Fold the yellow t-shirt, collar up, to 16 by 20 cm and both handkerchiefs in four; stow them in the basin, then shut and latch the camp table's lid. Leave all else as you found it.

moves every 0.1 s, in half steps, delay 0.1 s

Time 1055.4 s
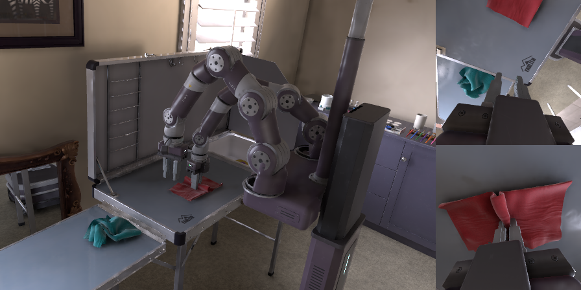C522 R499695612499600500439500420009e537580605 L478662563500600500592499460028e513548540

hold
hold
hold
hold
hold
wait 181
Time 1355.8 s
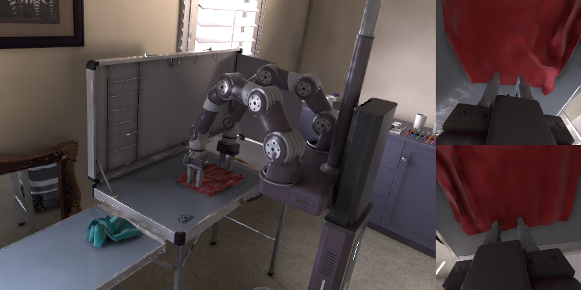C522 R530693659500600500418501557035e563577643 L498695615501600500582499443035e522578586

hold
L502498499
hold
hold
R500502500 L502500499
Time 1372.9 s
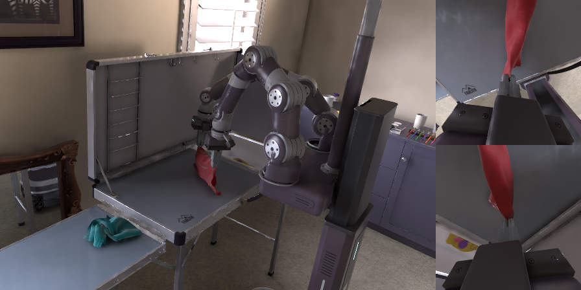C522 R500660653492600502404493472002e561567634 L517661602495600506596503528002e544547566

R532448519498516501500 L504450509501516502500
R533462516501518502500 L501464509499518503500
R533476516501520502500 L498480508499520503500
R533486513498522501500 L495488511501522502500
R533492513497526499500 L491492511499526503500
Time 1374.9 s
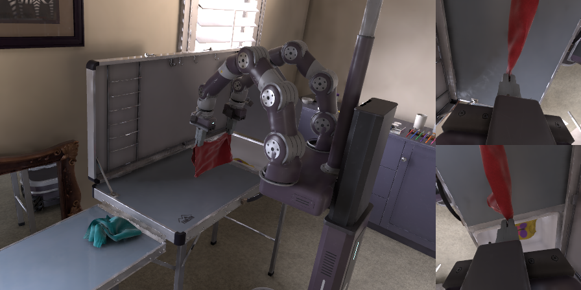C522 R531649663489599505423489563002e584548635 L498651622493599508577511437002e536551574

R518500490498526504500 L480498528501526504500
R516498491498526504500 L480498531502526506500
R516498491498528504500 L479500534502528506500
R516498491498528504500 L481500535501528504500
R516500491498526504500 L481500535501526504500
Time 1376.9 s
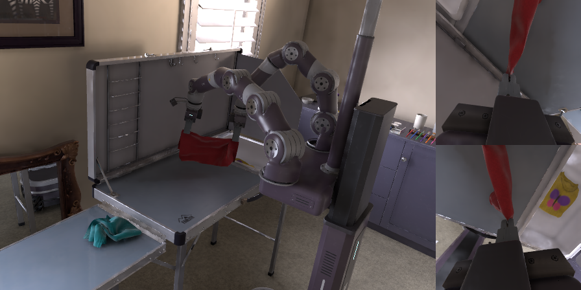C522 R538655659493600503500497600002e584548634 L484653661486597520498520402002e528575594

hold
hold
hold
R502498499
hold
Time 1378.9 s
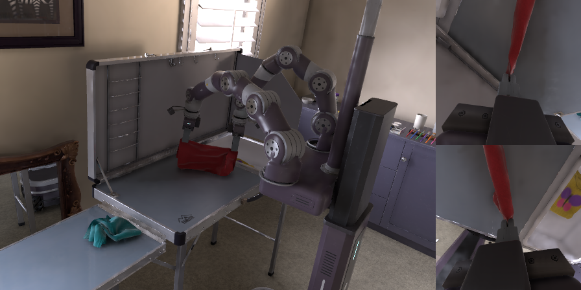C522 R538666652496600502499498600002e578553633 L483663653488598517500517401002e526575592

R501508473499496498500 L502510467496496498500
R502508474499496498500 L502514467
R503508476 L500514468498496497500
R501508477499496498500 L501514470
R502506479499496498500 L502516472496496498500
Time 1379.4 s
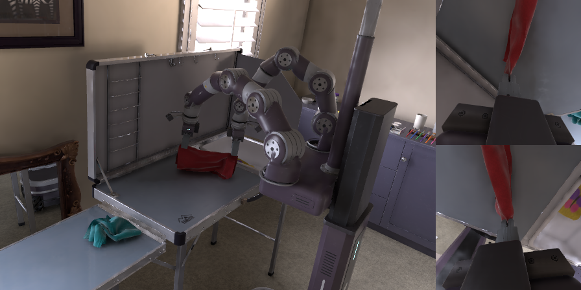C522 R537668645498600501495499600002e576555631 L483667644490598514503515401002e525573589

R502506479499496498500 L502518472496496498500
R501506480499496498500 L502522472496496498500
R500506483499496498500 L502520474497496499500
R501504484 L502516479497496499500
R502502489499498498500 L501512484
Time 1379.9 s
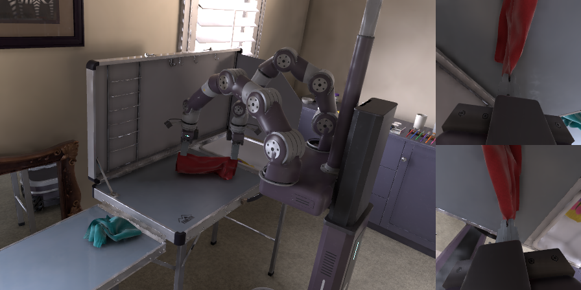C522 R537670640500600500492500600002e574556629 L483672638491599511507512401002e524573588

L500506490499500498500
hold
hold
hold
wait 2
R501486502 L503482501501500502500
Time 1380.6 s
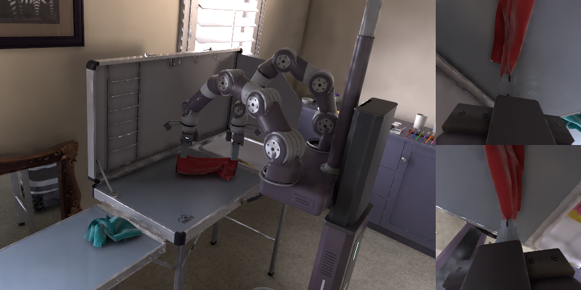C522 R538671640500600500491500600002e574556629 L483673637491599511508511401002e523574587

R501474504501502502500 L502464503502500503500
R503462508501502504500 L503450508504502502500
R501456509501502504500 L504444512505502504500
R502460506502506503500 L504446519505506507500
R501464502502512503500 L504450524506512508500
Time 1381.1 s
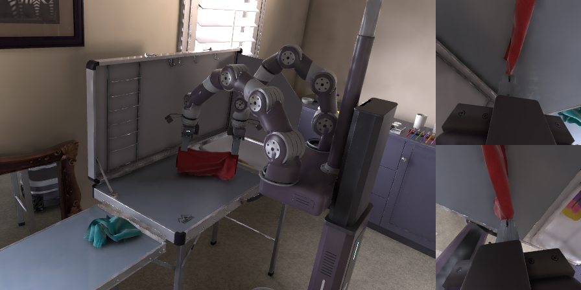C522 R538662642497600500493499600002e580550628 L484662639488598514506515401002e527567585

R501468497501520504500 L506456530507520510500
R502472496499528503500 L506460537508526512500
R504476492499530503500 L507466546509528513500
R505478489499528503500 L510470549509528513500
R504484488499524503500 L511476544507524510500
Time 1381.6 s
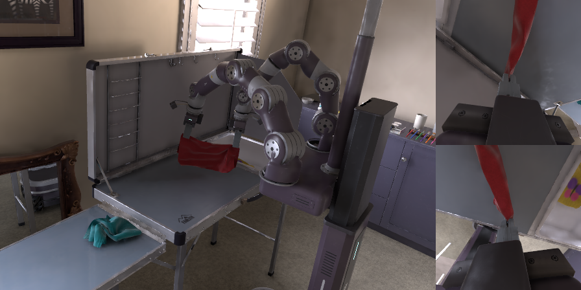C522 R538655641494600502515499599002e585546625 L485652650483596524483521404002e531564586

R502490489499518503500 L509484535506518508500
R503496493498510501500 L505492521
hold
hold
hold
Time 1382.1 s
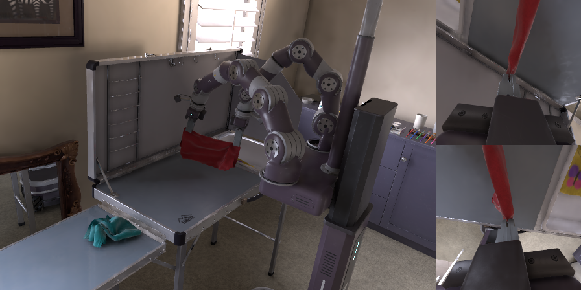C522 R538653639493600502526500596002e586545624 L487649656481594529472523407002e532564587

hold
hold
hold
L502498496
hold
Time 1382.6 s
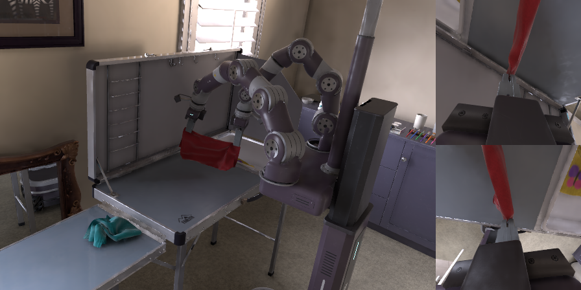C522 R538653639493600502526500597002e586545624 L487649656481594528472523407002e532564587

hold
hold
hold
hold
hold
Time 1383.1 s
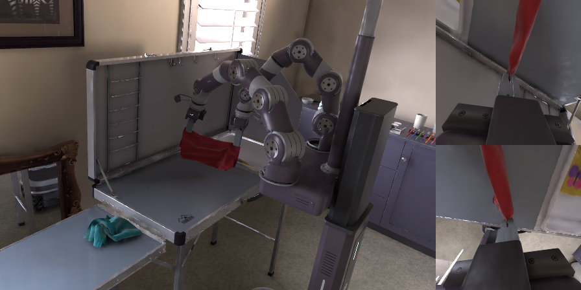C522 R538653639493600502526500597002e586545624 L487649656481594528472523407002e532564587

hold
B500494500
B500483500
R504498502 B501470499
B501460499
B501450499
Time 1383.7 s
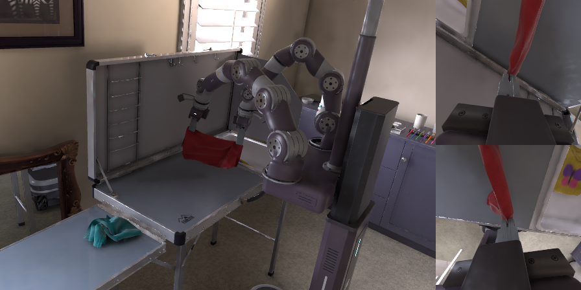C522 R545653649493600502526500596002e593545634 L493649665481594529472523407002e539564597

B501443499
B502439499
B502435499
B501436499
B501438498
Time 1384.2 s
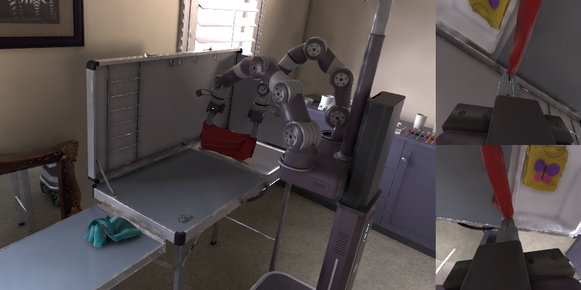C522 R564653677493600502527500596002e612545662 L512649694481594529472523407002e557564625

B501444498
B501451499
B501460500
B501472499
B501484499
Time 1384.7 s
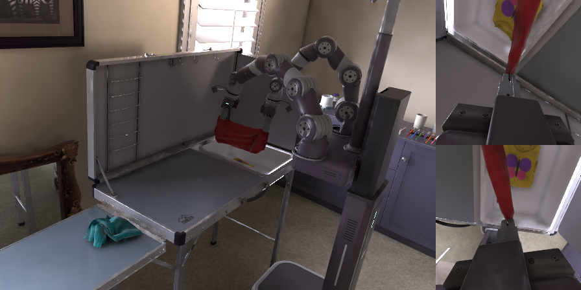C522 R578653698493600501527500596002e626545682 L527649715481594528471522407002e571564645

hold
hold
hold
hold
hold
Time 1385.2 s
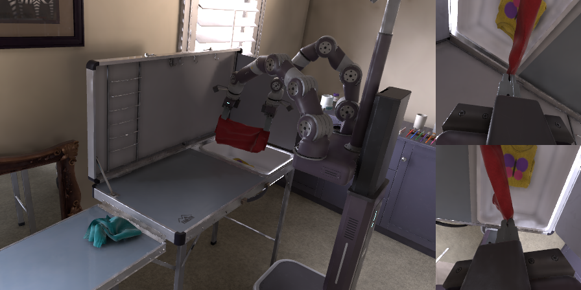C522 R578653698493600502527500596002e626545683 L527649715481594529471523407002e571564646

hold
L501498497
hold
hold
hold
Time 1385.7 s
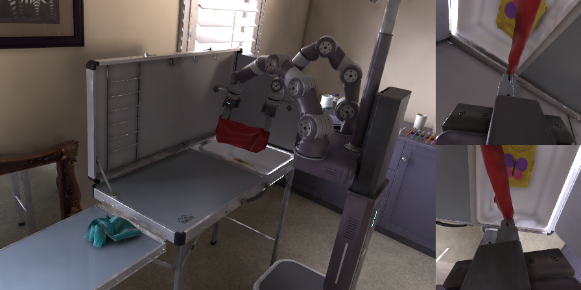C522 R578653699493600502527500596002e626545683 L527649715481594529471523407002e571564646

R501512497 L502510499
R501526497499500498500 L501524497499500498500
R501540497499500496500 L498536497496500498500
R499550498499500496500 L498544497496500498500
R499554498 L499548498497500499500
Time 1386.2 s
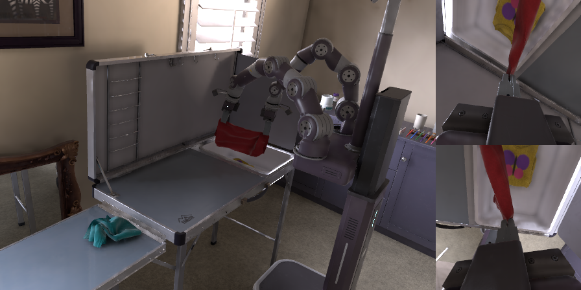C522 R578662699496600501527500596002e620550685 L526657715483595526472521406002e570568649

R501552497499500498500 L499548498497500499500
R502552496499498496500 L499548496496500498500
R501552497499498496500 L499546496496500498500
R499544498 L499538496
R499532498499500498500 L501528497499500498500
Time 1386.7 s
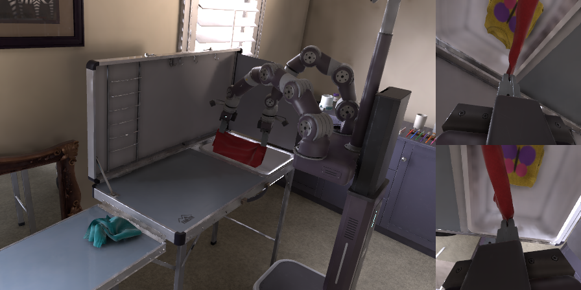C522 R577676698499600500526500597002e611559688 L526670715484596523472518406002e567577652

R501514497 L501512497
hold
hold
hold
hold
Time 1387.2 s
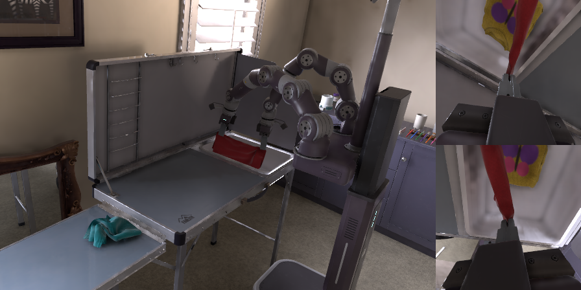C522 R577678698500600500526500597002e610561688 L526672714485596523472518406002e566578652

hold
L501498502
hold
hold
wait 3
R500500493500504500500 L501506497498502501500
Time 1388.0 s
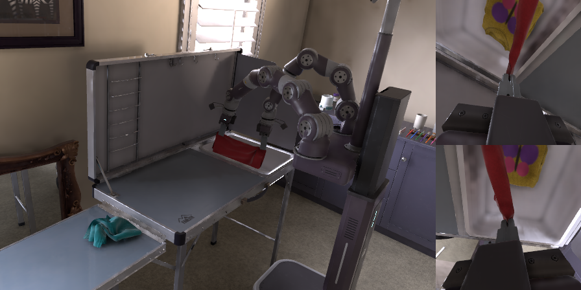C522 R577678698500600500526500597002e610561688 L526672715485596523472518406002e566578653

R497504485500506500500 L500516493498504501500
R495508479500508500500 L499524491498506501500
R495508475500508500500 L498528489498508501500
R496506476500508500500 L498526489497508502500
R499504481500506500500 L499518491
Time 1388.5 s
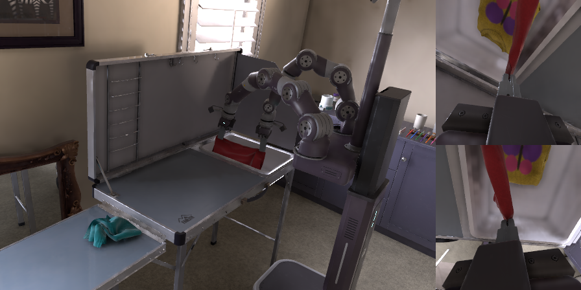C522 R576680694500600500532500595002e608562685 L525678713485596522467516407002e565582653

R500502490 L499508496
L502502499500502500500
hold
R502498499
hold
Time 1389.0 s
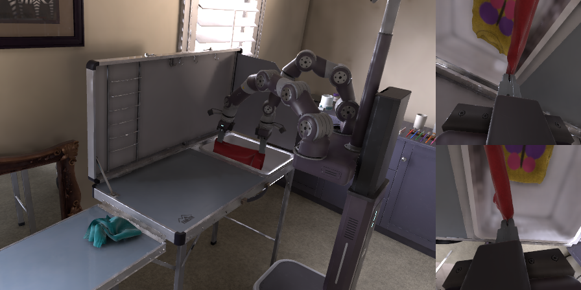C522 R576681692500600500534500594002e608562685 L525680712485597521465515407002e565583654

hold
hold
hold
B500501500
B499509500
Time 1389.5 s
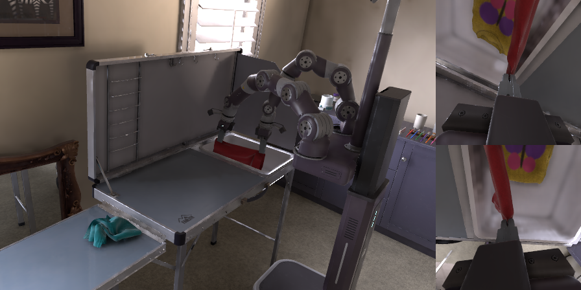C522 R576681692500600500534500594002e608562685 L525680712485597521466515407002e565583653

B497522500
B495535501
B494546501
B493554501
B493559501
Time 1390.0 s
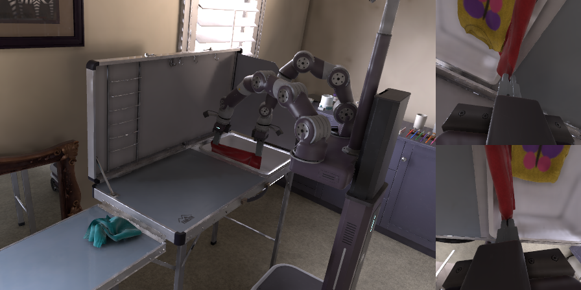C522 R567681676500600500533500594002e598562666 L516680697485597521466515407002e555583635

B493561501
B492560501
B493554501
B494546501
B496535500
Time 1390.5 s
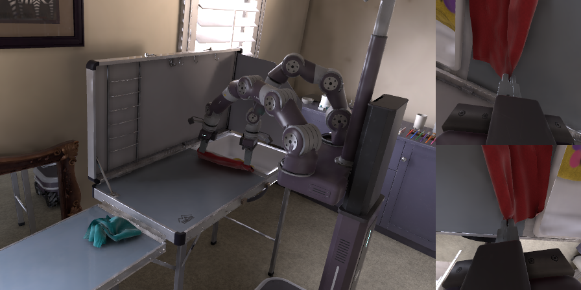C522 R552680648500600500533500594002e583562639 L501680668485597522466515407002e540583608

B497522500
B499510500
hold
hold
hold
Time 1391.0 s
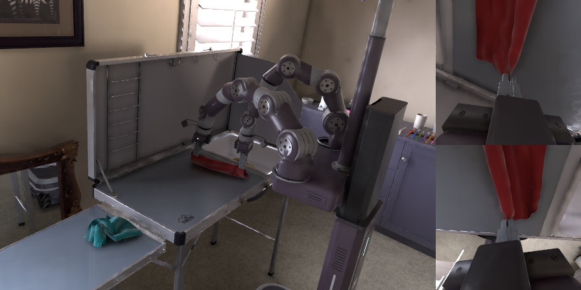C522 R548681642500600500533500594002e580562634 L497680662485597521466515407002e538583603

hold
R502492499501502502500 L503490501500502500500
R505488504 L505482507
R508482509501504504500 L507476514497504499500
R510480510502504506500 L508474519496506498500
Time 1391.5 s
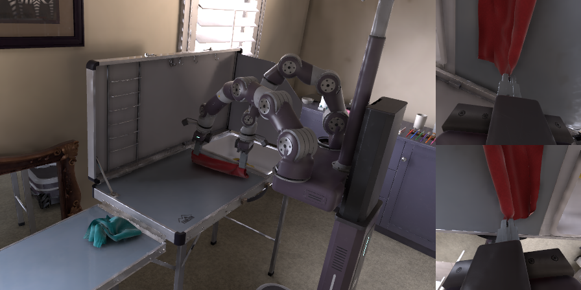C522 R549679642499600500534500594002e582560635 L498678663485597521465515407002e538582603

R510482510503504508500 L510476518496506498500
R508482509502506506500 L511478519499504498500
R505484507502506506500 L513486523499504498500
R506488505502504506500 L515490526500506500500
R507490507502504506500 L520494530
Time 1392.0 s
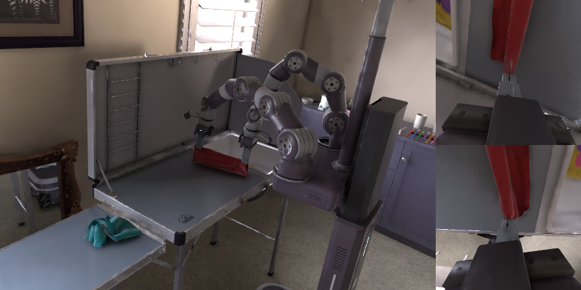C522 R551675645492600502538501592002e587556635 L500673669488597519461513409002e540584606

R507492507503506505500 L522494531503504501500
R505492507502506506500 L520494530503506501500
R504494502501504504500 L516498520
R502500499502502503500 L508502509
R498506494 L500510500500502500500
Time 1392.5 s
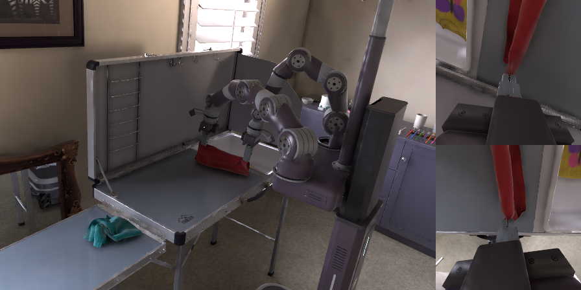C522 R552673647488599504542502591002e589555635 L505672676488597520457513410002e542587609

R494512487499500503500 L494518492
R490518485 L491526484497500499500
R490522482 L491528480496500498500
R492520481 L489520481496500498500
R491516484 L490514482497500499500
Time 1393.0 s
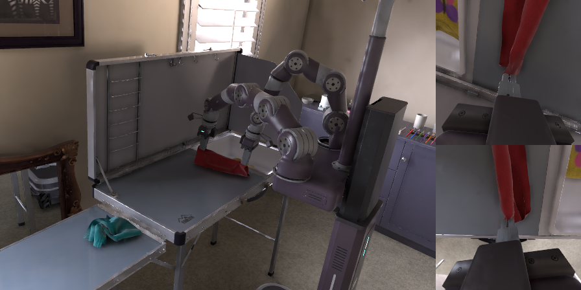C522 R549678643486599504542502591002e585559634 L503678673489598518457512411002e540591609

R494512487 L493510486497500499500
R499506491
R499502496
hold
hold
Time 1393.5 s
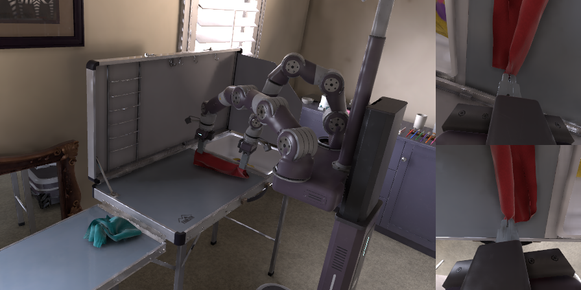C522 R548681641486599504542502591002e584561633 L502680671490598516457511410002e539592609

R503496501498502501500 L505498504500502500500
R504496502 L511498512
R505496504499502498500 L517498518501504502500
R506496505499504498500 L522500521
R506496505500504500500 L521498524503504501500
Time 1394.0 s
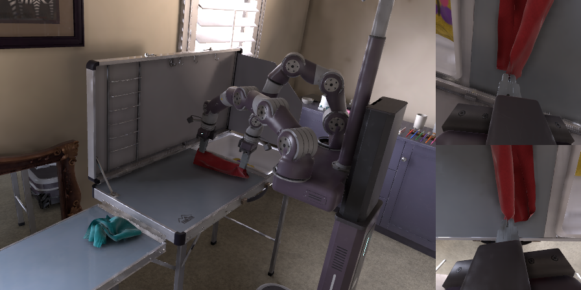C522 R549680642487599503544503590002e584560634 L505680675490598517455511411002e541593611

R506496505500504500500 L520498525503504501500
R505496504 L521500524503502501500
R505496504 L521500524
R507496503 L523500523506502501500
R504496502 L520498522
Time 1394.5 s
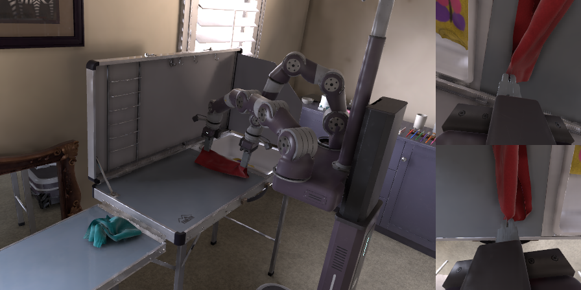C522 R550679644487599503546503589002e585559635 L510681682490597520453513413002e544597613

R503496501 L518498519503500501500
L515500514503500501500
R502498499 L509500506
hold
hold
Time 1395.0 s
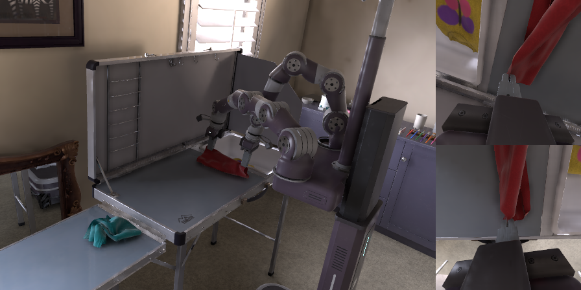C522 R550679644487599503546503589002e585559635 L513681686489597522453514413002e546598615

hold
hold
hold
L499498496
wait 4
L497498492
R499500496 L491500487
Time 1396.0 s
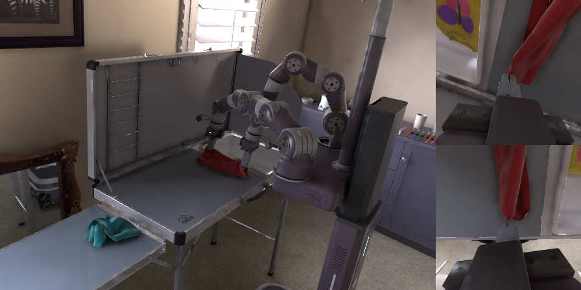C522 R550679644487599503546503589002e585559635 L513681685489597521453514413002e546598614

R498502494 L485500479497500499500
R495504493 L482502474
R494504492501500502500 L481502472497498499500
R496504491 L481502472497498499500
R498504489 L482504471494498499500
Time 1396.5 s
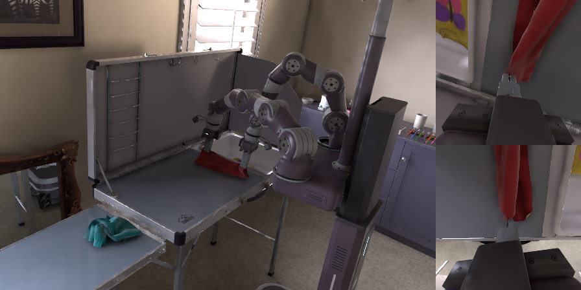C522 R549680643486599503546503589002e584560634 L508682680490598520454513412002e542596612

R496504491501498502500 L482504471
R493506490501496502500 L481502472497498499500
R494508487501496502500 L482502471497496499500
R494508487499496503500 L484506473496496498500
R493510486 L484506473
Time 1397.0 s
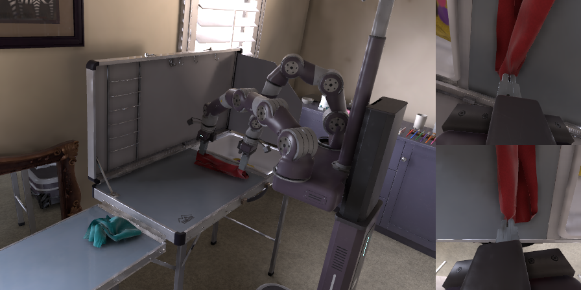C522 R548682641485599504543503590002e582562633 L503683672490598516456510411002e539595610

R493512486 L485508474497498499500
R491512484 L485512474496498501500
R490514482 L486514476494500499500
R489516481 L487516477
R489518481498500501500 L487520477496500498500
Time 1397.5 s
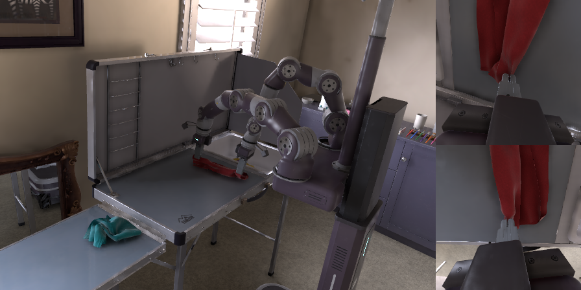C522 R545686637485599503543504590002e579566631 L498687666491599512457508410002e536596608

R488518479 L489522476
R488518479 L488520479497500499500
R490518478 L491522480496500498500
R492516481498498501500 L494518485
R494512485 L496514488497500499500
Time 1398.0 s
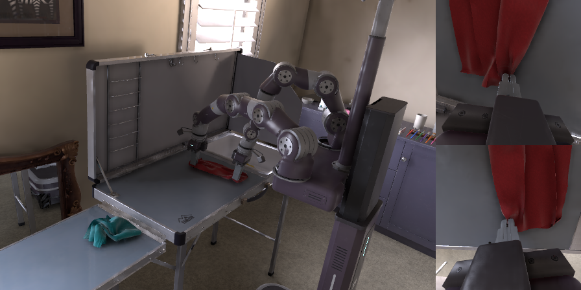C522 R541692632484599502542504590002e575571628 L495693661493599509457506410002e533601606

R498506489
hold
hold
L502498499
R502498499500500500519 L502498499500500500519
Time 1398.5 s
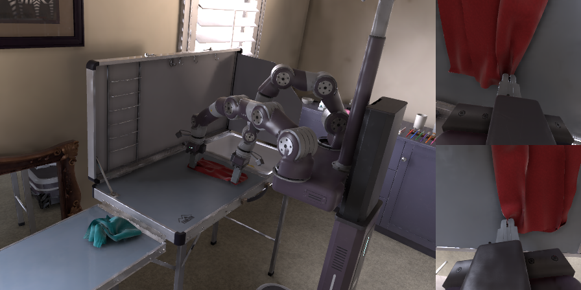C522 R540693630484599501542505591002e574572627 L494695660493599508457505410002e533602606

hold
hold
hold
hold
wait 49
R501478497 L501478497
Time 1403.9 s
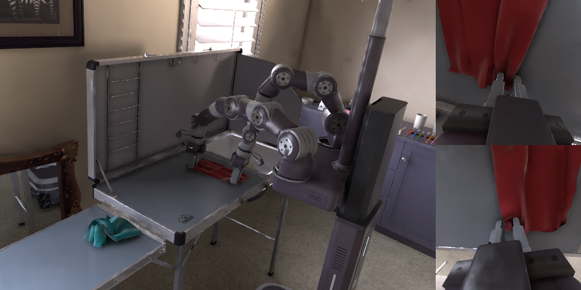C522 R540693630484599501542505591021e574572627 L494695660493599508457505410021e533602606

R498458497500500500506 L499458496502500499506
R498450497502494499500 L500448493502494499500
R501452502502486496507 L499446491499486498506
R505458511500478493500 L501454487497478495500
R508466522502472492506 L503462483497472495507
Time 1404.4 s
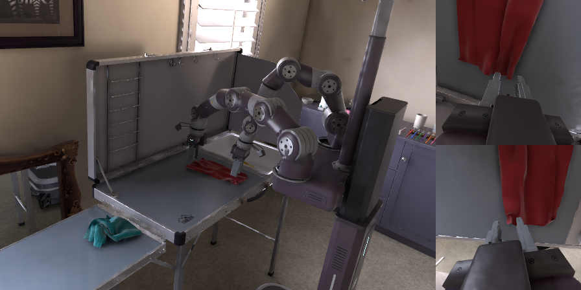C522 R540681631486599501533504594033e579563628 L494683658494600508467505406033e533592604

R512474531502470492500 L505468479495468496500
R512476538502468492507 L507470475495468496506
R515478543503468491500 L511474473497468495500
R515480546503468491507 L511476470497468495507
R512482545503470491500 L511480470495468493500
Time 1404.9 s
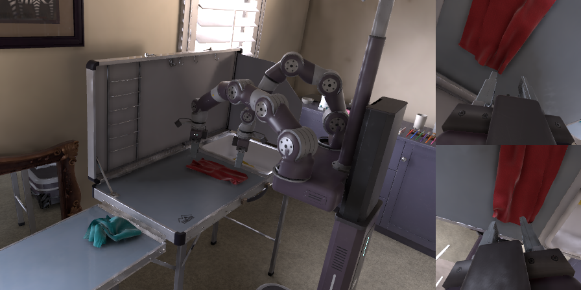C522 R544675642494600499503501600053e583559634 L495675651497600503497503400053e534583602

R511486544502470492504 L511482473495470493505
R506486540503468493500 L511484473497468495500
R504488534504468495504 L509486474498468497503
R502488530502468496500 L509488474499468498500
R497488531502468499503 L509488474499468498503
